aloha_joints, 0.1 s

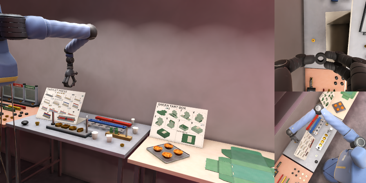R joints 98 25 -115 87 -68 7 -19, 852 -126 1081, 1 0 -100, -99 16 -1, 23, tips 0 -25 158, 15 20 160, -15 21 160. Torso joints 929. Base. Camera -900 -1172 1419, 96 20 -17, 22 -97 7
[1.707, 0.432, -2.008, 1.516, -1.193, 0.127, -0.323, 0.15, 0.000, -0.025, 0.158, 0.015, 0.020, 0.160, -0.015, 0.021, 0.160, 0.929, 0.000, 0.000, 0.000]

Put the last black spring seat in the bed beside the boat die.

[1.746, 0.515, -1.996, 1.632, -1.226, 0.125, -0.299, 0.05, 0.000, -0.022, 0.157, 0.015, 0.018, 0.160, -0.015, 0.018, 0.159, 0.929, 0.000, 0.000, 0.000]
